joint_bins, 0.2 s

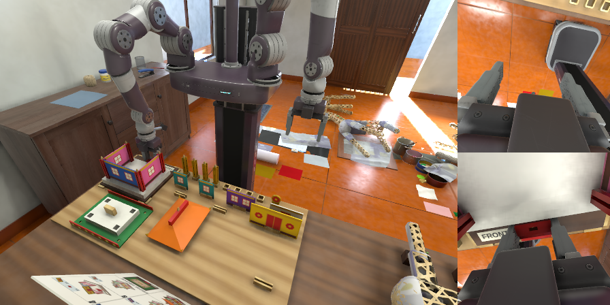R joints 5 53 42 100 0 -15 -5, 307 -208 772, 1 0 -100, 0 -100 0, 51. L joints 61 0 44 127 2 8 -63, 165 375 983, 1 1 -100, 0 -100 -1, 94. Torso joints 798. Base. Camera 895 419 1384, -75 -33 -58, -41 91 1

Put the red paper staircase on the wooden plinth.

128 130 128 126 128 128 128 131 128 128 128 128 128 128 128 255 128 128 128 128
